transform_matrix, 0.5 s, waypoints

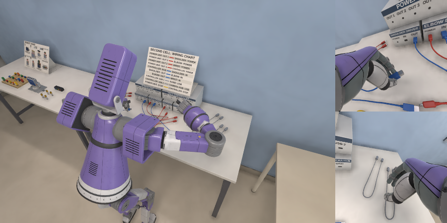R 469 -305 192, 8 6 -100, 78 -62 3, 25, tips 15 26 125, 24 67 125, 7 67 125, -10 40 66. L 474 270 72, 7 -9 -99, -86 -51 -2, 10, tips 15 -34 124, 24 -59 125, 6 -59 125, -10 -42 57. Base. Camera -383 -543 1113, 64 33 -69, 44 -90 -3
right matrix: 0.616 0.784 0.077 0.469 0.783 -0.620 0.057 -0.305 0.093 0.025 -0.995 0.192; gripper: 0.025; thumb: 0.015 0.026 0.125; index: 0.024 0.067 0.125; middle: 0.007 0.067 0.125; ring: -0.010 0.040 0.066
left matrix: 0.508 -0.858 0.072 0.474 -0.854 -0.513 -0.086 0.270 0.110 -0.018 -0.994 0.072; gripper: 0.010; thumb: 0.015 -0.034 0.124; index: 0.024 -0.059 0.125; middle: 0.006 -0.059 0.125; ring: -0.010 -0.042 0.057
base: 0.000 0.000 0.000

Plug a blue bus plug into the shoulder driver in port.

right gripper: 0.026; thumb: 0.015 0.027 0.125; middle: 0.007 0.066 0.125
left matrix: 0.780 -0.619 0.097 0.486 -0.616 -0.785 -0.056 0.288 0.111 -0.016 -0.994 0.084; gripper: 0.000; thumb: 0.017 -0.055 0.116; index: 0.022 -0.049 0.121; middle: 0.006 -0.049 0.121; ring: -0.010 -0.043 0.056
